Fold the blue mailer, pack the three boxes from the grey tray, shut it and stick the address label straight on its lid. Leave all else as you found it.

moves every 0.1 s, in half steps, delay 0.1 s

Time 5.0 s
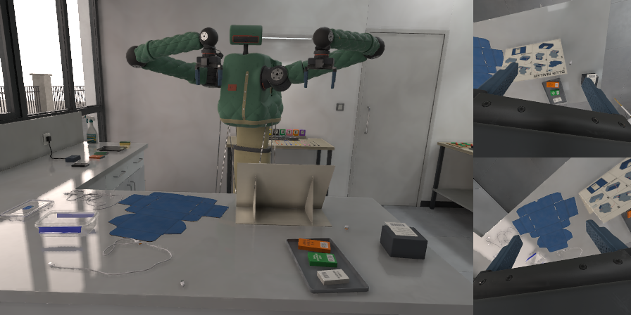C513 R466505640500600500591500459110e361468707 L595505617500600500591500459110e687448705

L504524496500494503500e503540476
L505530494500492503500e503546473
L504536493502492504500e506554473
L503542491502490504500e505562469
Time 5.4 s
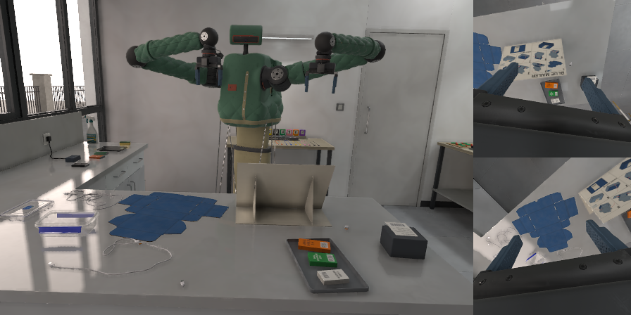C513 R466505640500600500591500459110e361468707 L596511615498600500593502464110e688454704

L498548490502490504500e503568465
L494554489502490504500e503572465
L488558489503490506500e500582459
L483564489504488507500e499588458
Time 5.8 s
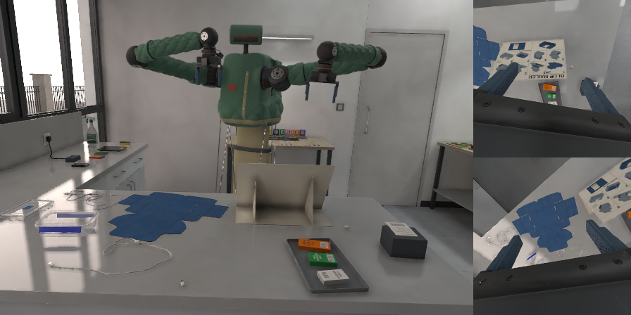C513 R466505640500600500591500459110e361468707 L596521612494600502595506471110e690463700

L476570488505488510500e494596454
L469572490505490510500e491598454
L457574490505490510500e487598450
L450578492506490508500e480598446
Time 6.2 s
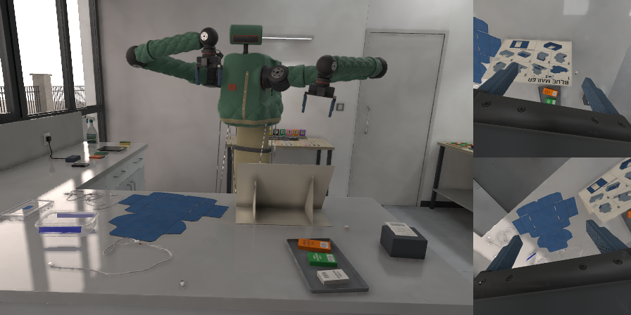C513 R466505640500600500591500459110e361468707 L591536609487599505597513479110e689477694

L440580491506492508500e475600444
L433580492506492508500e470594442
L423582497507492510500e464588439
L414580499507494510500e455590436
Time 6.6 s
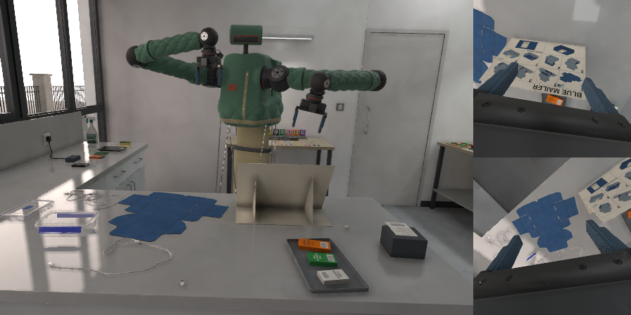C513 R466505640500600500591500459110e361468707 L579554606481598509597520486110e685494685

L404578500506496508500e448586430
L396580506507496507500e438582426
L393572509506498505500e435574429
L387568512504498504500e430562426
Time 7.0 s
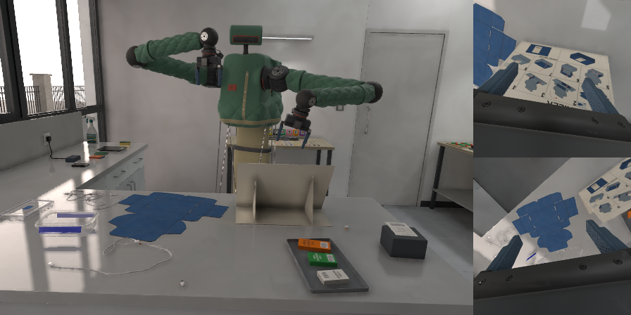C513 R466505640500600500591500459110e361468707 L560571606475596513596526491110e677509673

L383566517504500504500e422558425
L383560520506502503500e418548424
L385554524e415540426
L381552528503502500500e408536425
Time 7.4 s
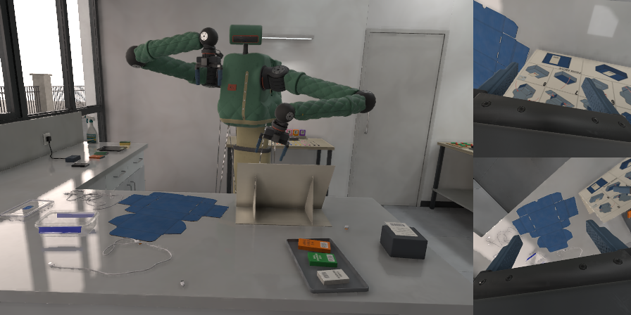C513 R466505640500600500591500459110e361468707 L537586608473594518595529492110e663520659

L388546529501504499500e407528430
L389544534e401518430
L395540536500504497500e403510434
L401538536498506496500e399504436
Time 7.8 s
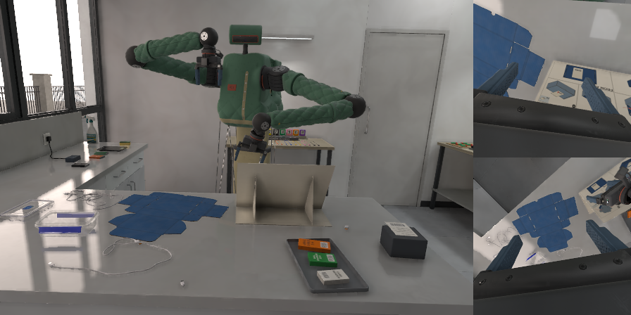C513 R466505640500600500591500459110e361468707 L512597614474594520595528491110e645525645

L408534534496506496500e402498441
L413532534496506496500e403492445
L420528532496506493500e401488448
L432526529496506493500e406480454
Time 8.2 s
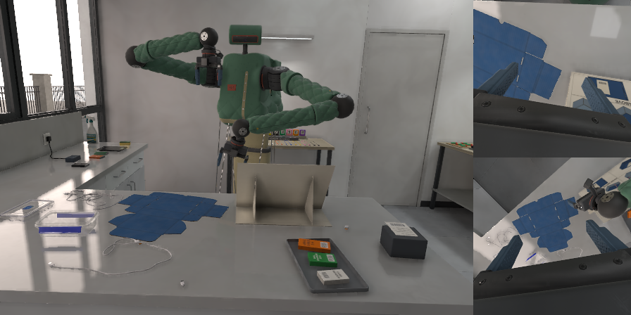C513 R466505640500600500591500459110e361468707 L492605621478596520596525486110e626523632

L439526528493506493500e409480459
L446524526493506493500e411476463
L451522523493504493500e411472466
L460518517490504493500e420472472
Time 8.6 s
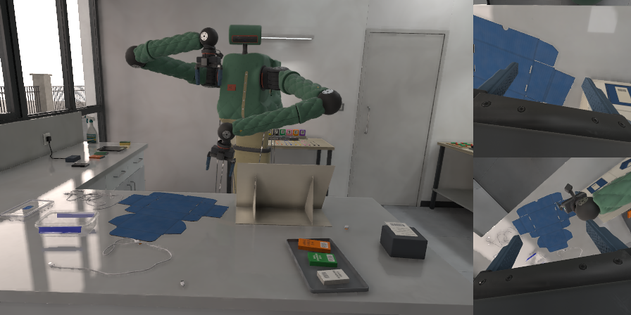C513 R466505640500600500591500459110e361467707 L479612626484597516596519481110e608518624

L465518514490504493500e424472476
L471516514491506492500e424472479
L475514509493504493500e431474483
L479512508491504495500e439478487
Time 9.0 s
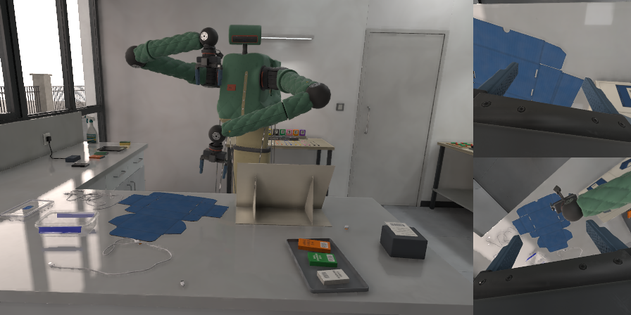C513 R466505640500600500591500459110e361467707 L472616629489599511596513477110e593511619

L483508503491504495500e444480489
L487508502493502496500e449478490
L489506500493502496500e452484493
L493504502494502495500e459486494
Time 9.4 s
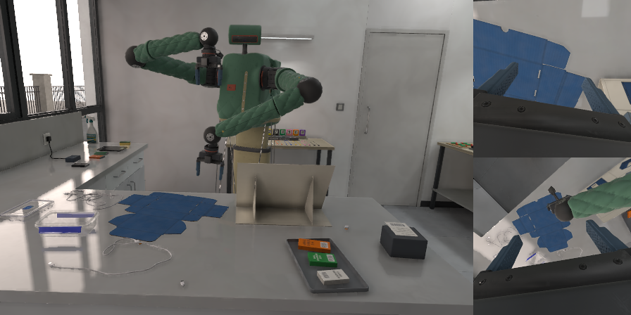C513 R466505640500600500591500459110e361467707 L468619629493600505596508474110e583505616

L493502502496502496500e466488496
L496502502e473494497
L496498502496502499500
hold
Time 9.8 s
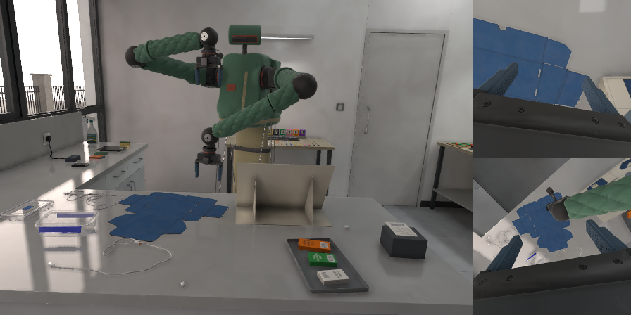C513 R466505640500600500591500459110e361467707 L467620629495600502596505473110e578501616

L500498503
hold
hold
hold
hold
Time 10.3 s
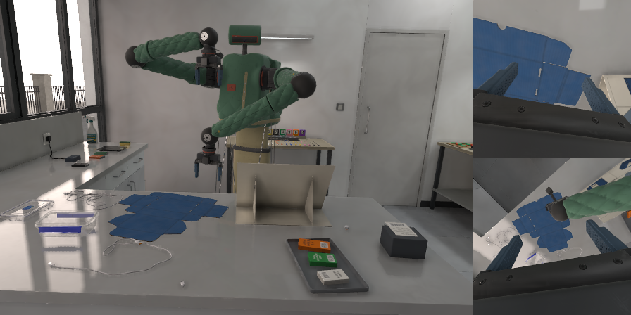C513 R466505640500600500591500459110e361468707 L466620628496600501596504472110e577500615

hold
L500494506
hold
L499496504
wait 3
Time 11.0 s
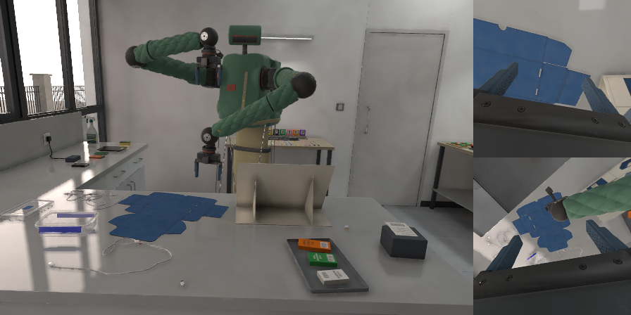C513 R466505640500600500591500459110e361468707 L466620629496600501596504472110e577500615

R502498504
R504502507501504496500
R510506510504508490500e497510500
R515508511507510487500e497510500
R520510513508514483500e493518502
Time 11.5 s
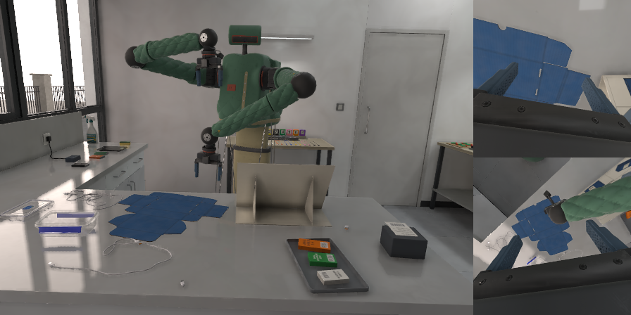C513 R468506640504600502589497455110e361468707 L466620629496600501596504472110e577500615

R526514516512518478500e494524500
R530514517515522475500e492524503
R536516520519528471500e490526505
R540512521523532467500e489528506
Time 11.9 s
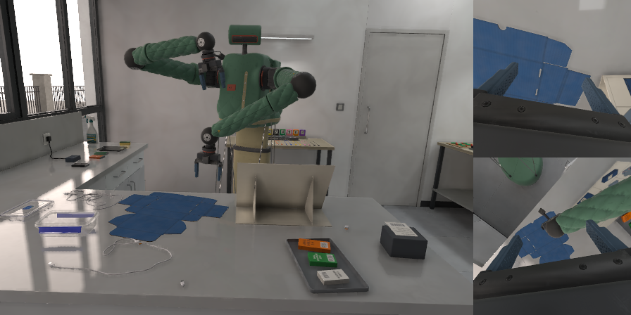C513 R473509643518598509583489445110e359470708 L466620629496600501596504472110e577500615

R545508520527536465500e489530506
R546504518531542464500e488534508
R549498515537548461500e486538509
R547490508542552458500e482540513
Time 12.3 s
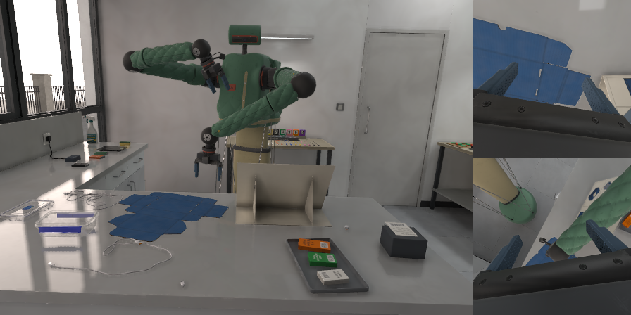C513 R483511646548586519558485420110e356474711 L466620629496600501596504472110e577500615

R544486500549556456500e481542515
R539480490557560457500e485540513
R532476478562562457500e482544516
R521476465568564457500e481550518
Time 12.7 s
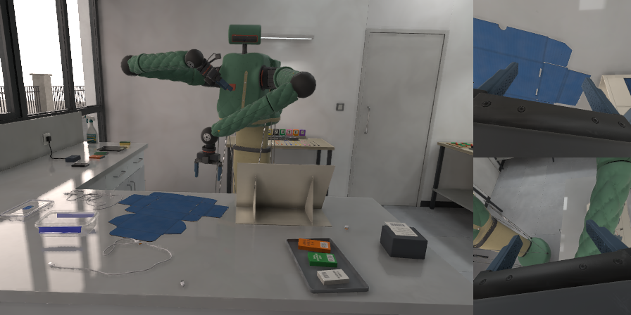C513 R492509645579558519518508402110e352479714 L466620629496600501596504472110e576500615

R510474452574566456500e485542516
R496482436582570456500e482546519 Le494514500
R479494426585568456500e484550520 Le494516500
R463500416588568456500e482546522
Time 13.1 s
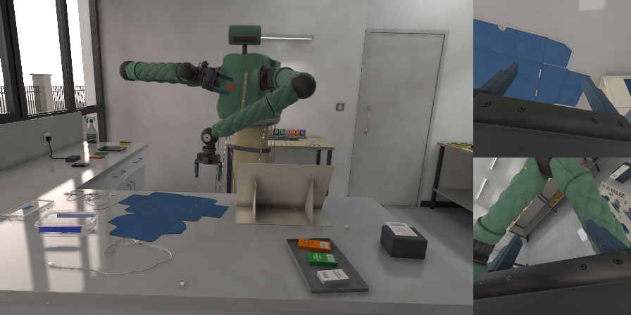C513 R493505633597525499484560422110e348486719 L466620629496600501596504472110e577501615

R445524410592568454500e484550523 Le492510500
R427542405596570453500e484546523
R412568407599570453500e485546525 Le490504499
R402588417599570453500e487544523
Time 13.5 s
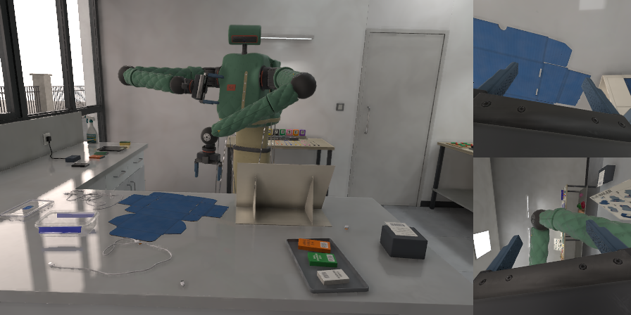C513 R480512613591507460487598488110e343492725 L466621629496600501596504472110e577501616

R394604431596570453500
R385632450597572454500
R383646470596572453500
R385654494592570457500
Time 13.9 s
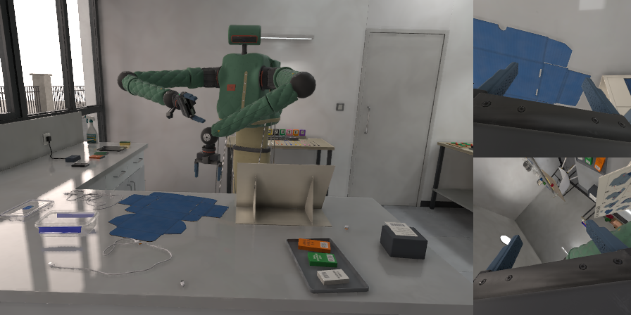C513 R460532600570518430525585546110e339500732 L466620629496600501596504472110e577500615

R389664517589570460500
R391660535585570465500
R401654550578568472500
R406642560573564481500e497514509
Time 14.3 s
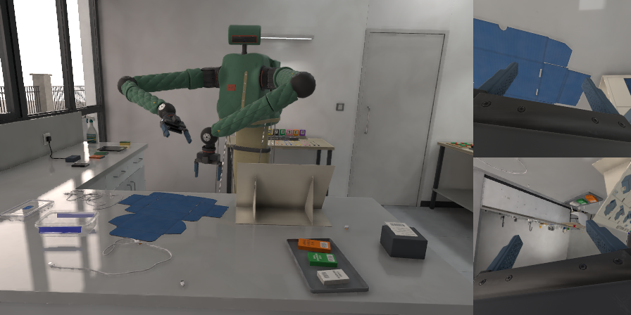C513 R434569603538554425577527558110e336508740 L466620629496600501596504472110e577500615

R415628565566558485500
R423612568559552489500
R430600572555548494500
R442584574551544498500
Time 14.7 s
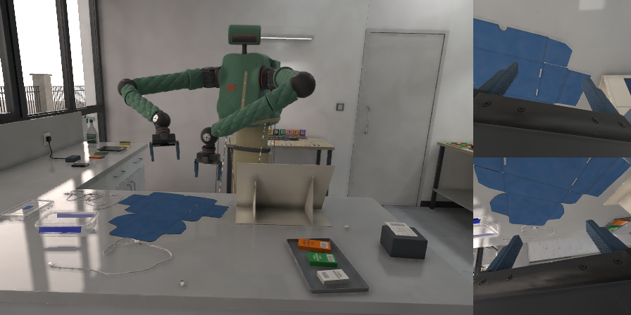C513 R416596617518582445596496526110e335511744 L466620629496600501596504472110e576500615

R449574575548540498500
R457562575545536498500e506524497
R466552572541532500500
R474540566535528500500
